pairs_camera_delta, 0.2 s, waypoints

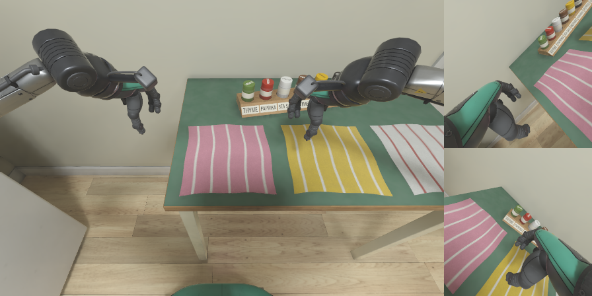R 190 -58 487, 0 63 77, -18 -76 62, 60, tips 15 9 124, 24 84 125, 6 84 125, -10 40 66, -21 39 60. L -180 -73 490, 0 63 78, -19 76 -62, 59, tips 15 -9 124, 23 -84 126, 6 -84 125, -10 -41 66, -21 -39 60. Base. Head 0 44. Camera 498, 0 -63 -77

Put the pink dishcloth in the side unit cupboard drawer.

R: position x=-16 y=+11 z=+26 rotation rx=+0.1 ry=-0.3 rz=-0.3 grip=+1 thumb thumb_x=+0 thumb_y=+0 thumb_z=+0 index index_x=+0 index_y=+0 index_z=+0 middle middle_x=+0 middle_y=+0 middle_z=+0 ring ring_x=+0 ring_y=+0 ring_z=+0 little little_x=+0 little_y=+0 little_z=+0 | L: position x=+24 y=+15 z=+22 rotation rx=+0.0 ry=+0.2 rz=+0.2 grip=+1 thumb thumb_x=+0 thumb_y=+1 thumb_z=+0 index index_x=+0 index_y=+0 index_z=+0 middle middle_x=+0 middle_y=+0 middle_z=+0 ring ring_x=+0 ring_y=+0 ring_z=-1 little little_x=+0 little_y=+0 little_z=+0 | head pan=+0.0 tilt=+0.1
